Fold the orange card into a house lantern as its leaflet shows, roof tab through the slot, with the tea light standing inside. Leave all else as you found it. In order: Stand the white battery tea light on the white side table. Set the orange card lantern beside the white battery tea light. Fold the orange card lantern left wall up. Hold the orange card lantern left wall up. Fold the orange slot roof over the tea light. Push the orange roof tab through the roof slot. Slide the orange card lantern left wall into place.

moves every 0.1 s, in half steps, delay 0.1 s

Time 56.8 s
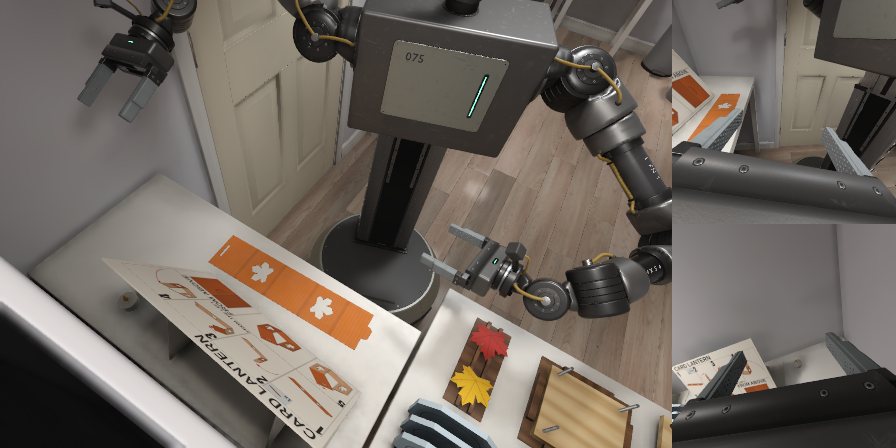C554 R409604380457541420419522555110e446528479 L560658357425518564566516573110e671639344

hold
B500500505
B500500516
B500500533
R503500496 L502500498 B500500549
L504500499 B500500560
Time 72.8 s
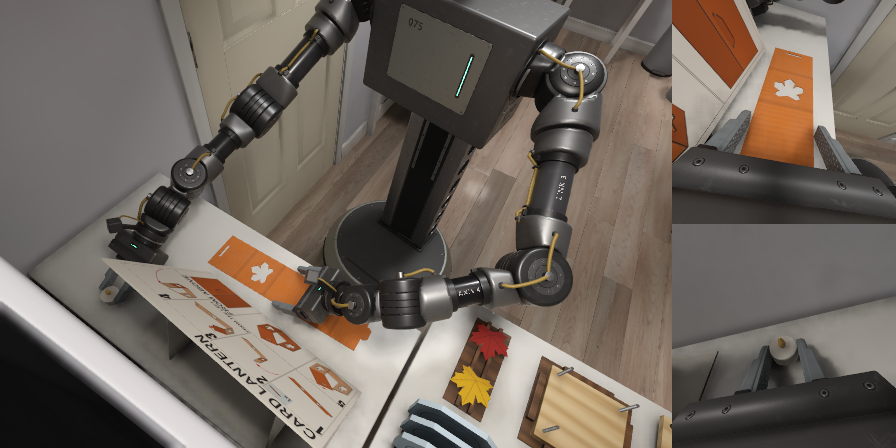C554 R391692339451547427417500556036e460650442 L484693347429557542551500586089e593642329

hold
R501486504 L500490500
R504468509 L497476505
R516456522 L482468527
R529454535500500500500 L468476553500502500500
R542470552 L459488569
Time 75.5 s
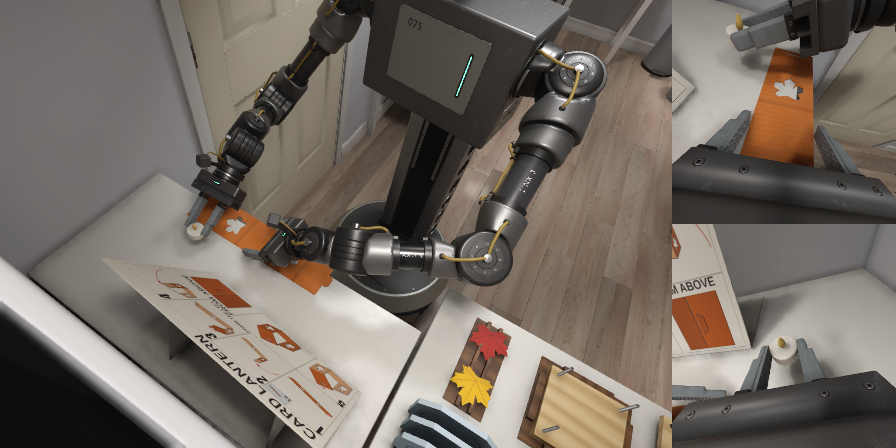C554 R434682375456547423413500550036e468680491 L464693379431557544554500584095e574647340

R569506513500488500500
R571506513500488500500 L502498500
R571506511500486500500 L509484496
R571504511500486500500 L519468490500500500497
R571504513500488500500 L534448476
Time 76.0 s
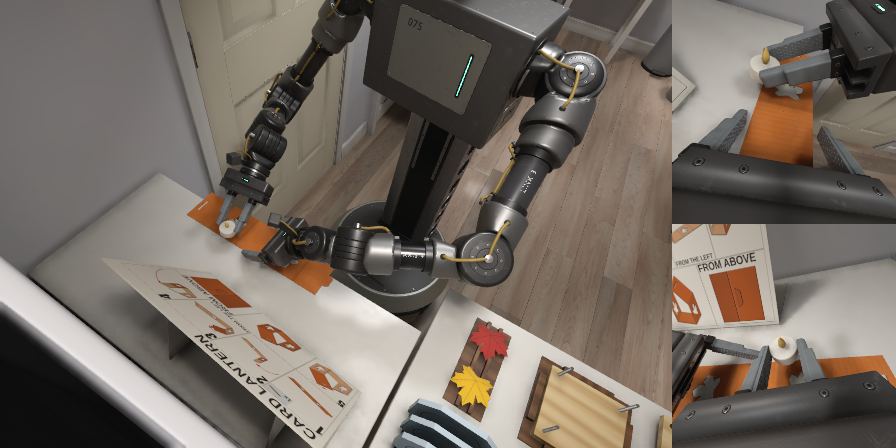C554 R449683378464547419409500541036e472682495 L465692378431557544554500584098e574646340

R569504513500488500500 L550440466502500502492
R560510507500490500500 L571446454505502507500
R547516498500492500500 L587462447508502510492
R525524489500494500500 L594472440508502512500
R508528483 L597472439508500512491
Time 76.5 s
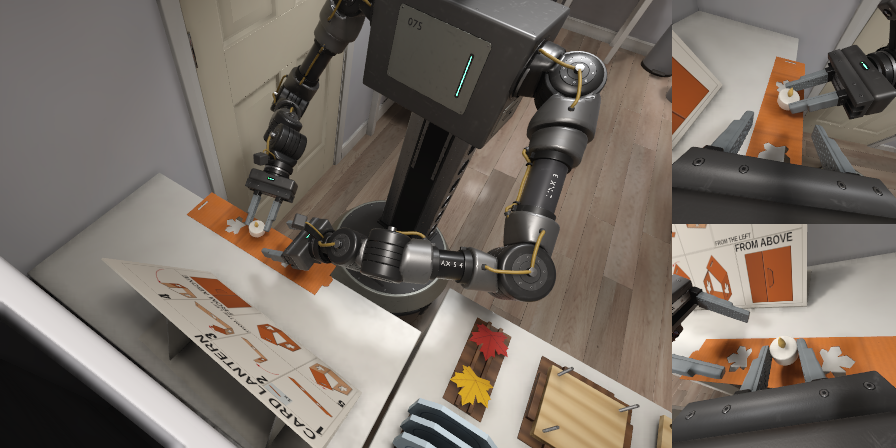C554 R465685380472547416405500532036e477685498 L479680369429554546554500584079e590642330

R497526485e516508491 L596474441508500512500
R496522489 L594474442508500512493
R499514496 L590476443508502512500
R500512498 L583476448508502512497
L564482460506502509500
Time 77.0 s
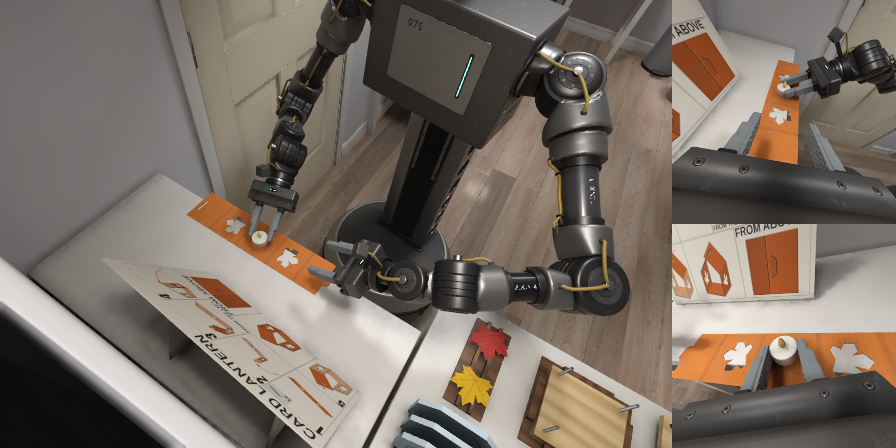C554 R466691376473547416405500531036e481687497 L503673354424543549554500584063e619641324

L543488472505500507500
L521494486
hold
hold
hold
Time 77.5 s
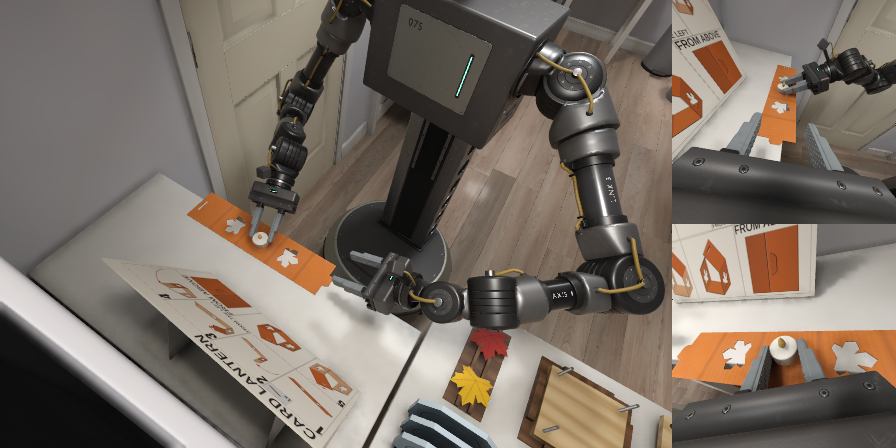C554 R466692376473547416405500531036e481687497 L513671347422537550554500584060e630639324

hold
R500502500500500500512
hold
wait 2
R500496502
R503486513
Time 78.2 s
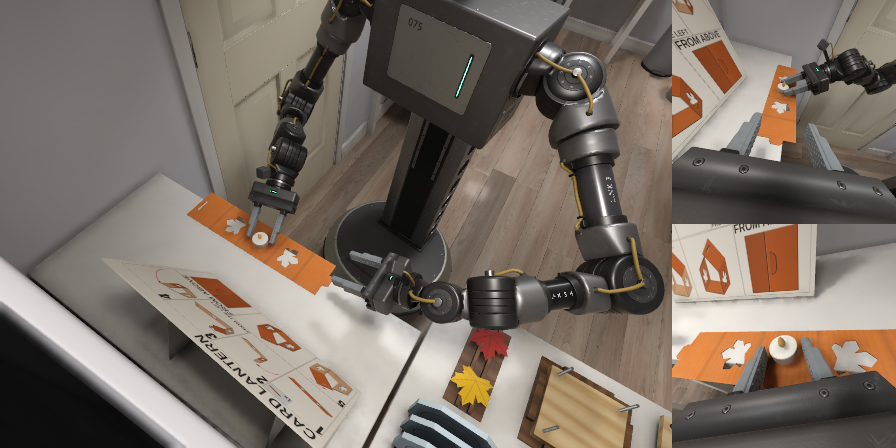C554 R466692376473547416405500531048e481687497 L513671347422537550554500584060e629639324

R509474526498502500497
R516468538494504491500
R524470540485508483500
R526480534481512475495
R526490524477514473491
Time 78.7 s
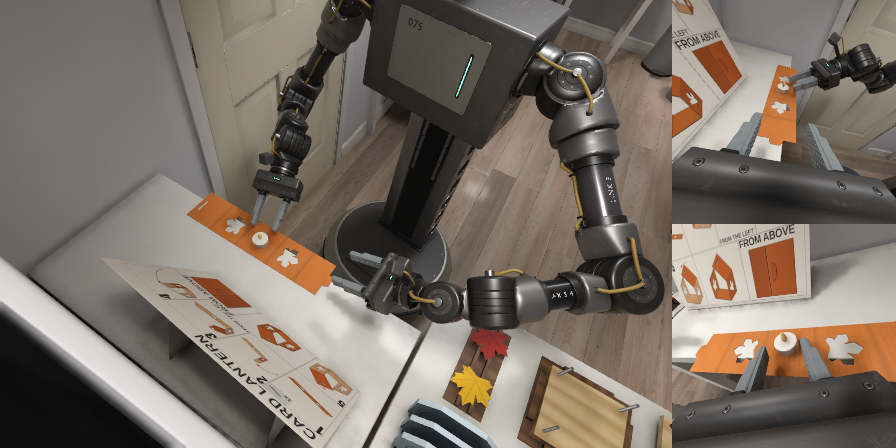C554 R470686384473543414406509534040e484688505 L513671347422537550554500584060e629639324

R523494519476514470500
R525494518476514470495
R523494517476514470500
R523496517476514470497
R521498515476514470500
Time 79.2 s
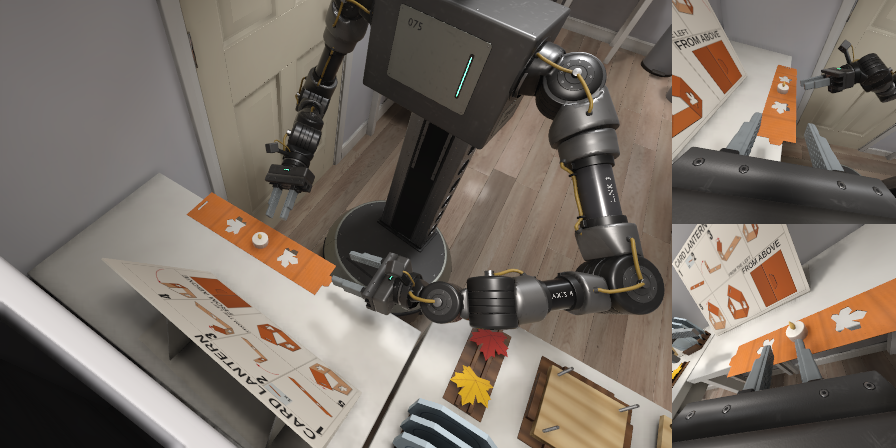C554 R476684389472532409418540540028e499692512 L513671347422537550554500584060e629639324

R522500513476514470497
R522502511477514473500
R521504508477514473500
R522506505476514470500
R520508502476514470497
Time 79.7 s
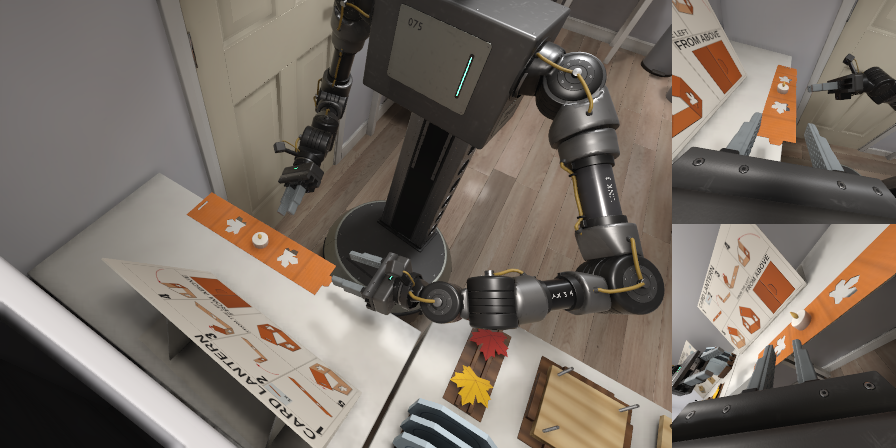C554 R480685391468521408434565538025e511693516 L513671347422537550554500584060e629639324

R520512500476514470500
R519512498476514470500
R519514496476514470500
R517516495476514470500
R518520494476514470500
